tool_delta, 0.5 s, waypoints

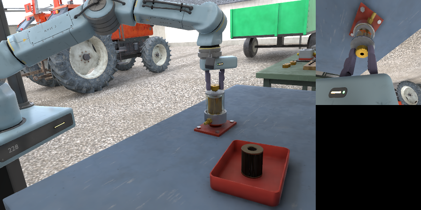R 147 183 736, -1 100 0, -100 -1 -3, 28. Base. Camera 324, -3 30 95, 100 9 0

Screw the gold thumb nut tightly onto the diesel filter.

R487492500500501622472 B500500500
